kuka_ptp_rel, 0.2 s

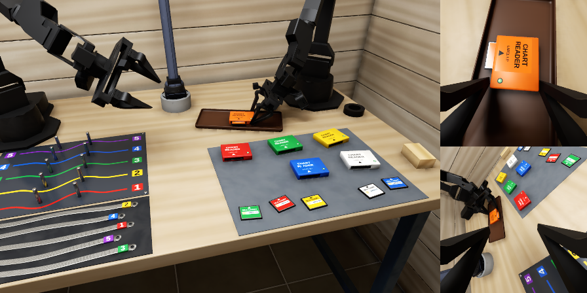R joints 42 4 106 53 50 145, 312 -75 989, -8 76 -65, 72 -40 -56, 66. L joints 47 -6 150 59 31 70, 172 218 817, -12 -51 -85, -96 29 -3, 66. Camera 973 -65 1261, -82 18 -55, 23 97 -2

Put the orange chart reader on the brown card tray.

R: GRIP(65.1)
L: PTP_REL {A1 -0.01, A2 0.02, A3 0.00, A4 0.11, A5 0.00, A6 -0.25}
L: GRIP(66.0)
